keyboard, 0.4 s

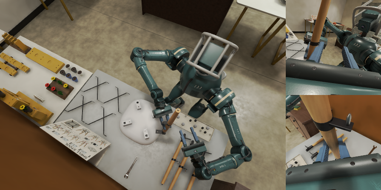R 91 948 202, 28 38 -88, -92 -15 -35, 26. L 184 850 156, -27 -1 96, 96 -1 27, 50. Base. Camera 2003, -5 91 40, 100 6 0

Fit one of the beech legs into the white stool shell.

R> a25 f46 s38 i5 e19 l1 x25 L> d15 f1 s13 k1 q3 l1
